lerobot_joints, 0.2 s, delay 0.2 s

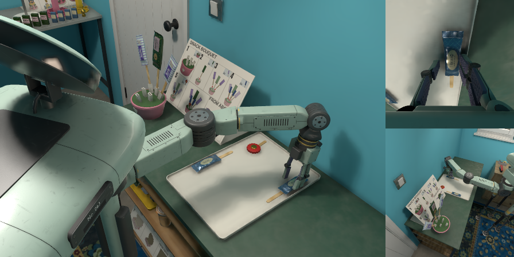R joints 27 93 87 46 82 103 -39, 630 -499 38, -16 11 -98, -58 -81 1, 45. Torso joints 590. Base. Camera -305 -457 923, 75 26 -61, 33 -94 0
{"j1.pos": 26.8, "j2.pos": 93.4, "j3.pos": 87.3, "j4.pos": 46.1, "j5.pos": 82.0, "j6.pos": 103.0, "j7.pos": -38.5, "grip.pos": 37, "t1.pos": 590.4, "forward.pos": 0.0, "left.pos": 0.0, "turn_left.pos": 0.0}

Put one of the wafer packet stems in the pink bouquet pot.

{"j1.pos": 26.7, "j2.pos": 92.7, "j3.pos": 87.7, "j4.pos": 46.2, "j5.pos": 82.3, "j6.pos": 102.4, "j7.pos": -38.5, "grip.pos": 37, "t1.pos": 590.4, "forward.pos": 0.1, "left.pos": 0.1, "turn_left.pos": 0.0}
